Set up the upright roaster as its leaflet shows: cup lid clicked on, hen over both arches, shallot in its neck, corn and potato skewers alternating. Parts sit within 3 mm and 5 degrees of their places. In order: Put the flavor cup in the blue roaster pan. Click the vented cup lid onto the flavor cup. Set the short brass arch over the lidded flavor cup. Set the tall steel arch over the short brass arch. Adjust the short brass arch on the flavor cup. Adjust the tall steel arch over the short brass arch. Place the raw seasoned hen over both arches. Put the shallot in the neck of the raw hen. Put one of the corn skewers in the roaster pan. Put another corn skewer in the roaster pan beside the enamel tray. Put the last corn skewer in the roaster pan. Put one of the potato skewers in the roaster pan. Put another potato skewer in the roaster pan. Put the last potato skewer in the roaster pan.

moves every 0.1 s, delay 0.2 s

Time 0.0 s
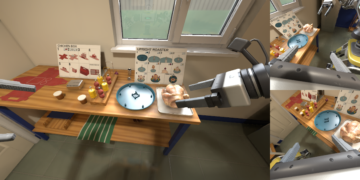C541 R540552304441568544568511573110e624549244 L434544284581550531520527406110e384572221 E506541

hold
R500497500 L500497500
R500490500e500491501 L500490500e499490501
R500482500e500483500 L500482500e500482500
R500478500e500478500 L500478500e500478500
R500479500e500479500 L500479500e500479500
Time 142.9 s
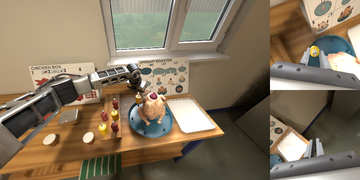C541 R641571303533579551584500445010e625546205 L506608363515595527587500452030e438551308 E506541

L496478496500499500500
L485471494501497500500
L472469493502496500500
L460474492503494499500
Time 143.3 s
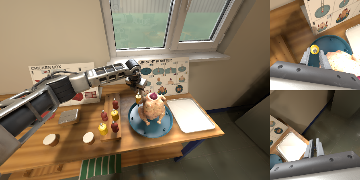C541 R641571303533579551584500445010e625546205 L503599361514595528588500453030e433548309 E506541

L453482491503492499500
L451485491503491499500
L450485491503491499500
L450485490503491500500
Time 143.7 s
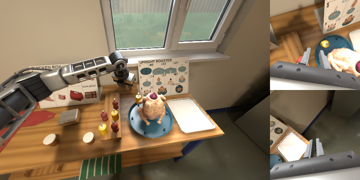C541 R641571303533579551584500445010e625546205 L484590358513593534593501463030e414544304 E506541

L450485490503491500500
L450485491503491499500
L450485491503491499500
L450485491503491499500
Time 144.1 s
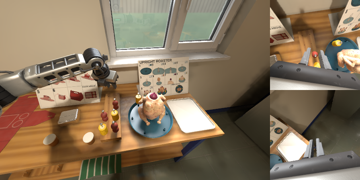C541 R641571303533579551584500445010e625546205 L461583354509591541597501477030e396541293 E506541

L450485491503491499500
L450485491502491500500
L451484491503491500500
L455485491503492499500
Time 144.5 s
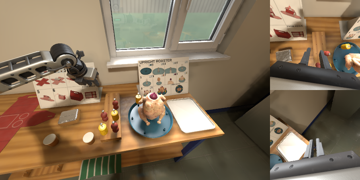C541 R641571303533579551584500445010e625546205 L439576350504589546600501491030e382537278 E506541

L461488492502493499500
L470491495502495500500
L480494497501497500500
L490497498500498500500
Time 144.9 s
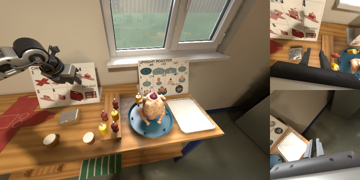C541 R641571303533579551584500445010e625546205 L421570346500587550600500501030e375534265 E506541

hold
hold
hold
B498500504
B492500514
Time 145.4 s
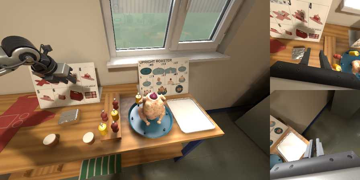C541 R641571303533579551584500445010e625546205 L419569346499587550600500503030e374533263 E506541

B483500528
R499499499 L498499498 B474499543
L498499498501500500500 B467498555
R499499500 B462498563
